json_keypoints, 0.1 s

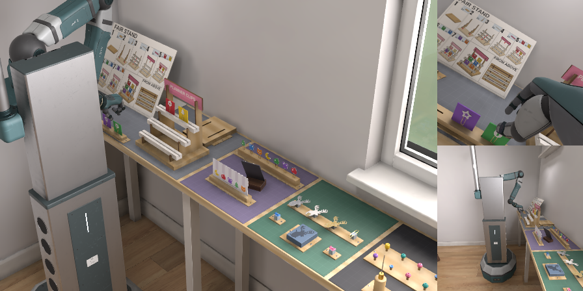R 158 -358 921, 23 -25 -94, -6 -97 24, 10, tips 15 29 125, 15 64 125, 6 44 74. Base. Camera -1808 897 2245, 62 -57 -54, -68 -73 -1
{"arm": {"points": [129.7, -328.0, 1033.7, 158.4, -343.2, 917.3, 156.7, -372.1, 924.4], "thumb": [14.9, 28.9, 124.8], "index": [15.2, 63.7, 125.3], "middle": [6.3, 43.8, 74.3]}, "base": [0.0, 0.0, 0.000]}

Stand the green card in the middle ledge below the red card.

{"arm": {"points": [127.3, -327.9, 1034.1, 156.4, -343.1, 917.8, 154.7, -372.1, 924.9], "thumb": [15.0, 28.9, 124.7], "index": [15.0, 64.1, 125.4], "middle": [6.2, 43.7, 74.3]}, "base": [1.2, 0.0, 0.000]}
